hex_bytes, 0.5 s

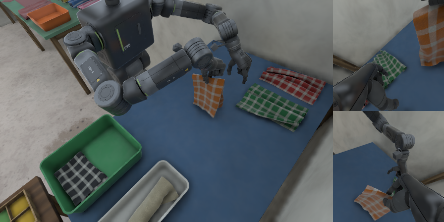R 113 542 572, 0 100 -1, 66 0 75, 0, tips 15 35 124, 17 51 125, 6 44 65, -10 42 57, -22 41 52. L 266 639 673, -1 100 0, -62 0 78, 47, tips 15 -4 124, 15 -90 125, 6 -44 74, -10 -40 66, -22 -39 60. Base. Camera 740, -9 79 61, 99 12 0

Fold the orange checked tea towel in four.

800800800800800800FFF80080080080080080080080080080080080080080080080080080080080080081C800800800800800800800800800800800800800800800800800800
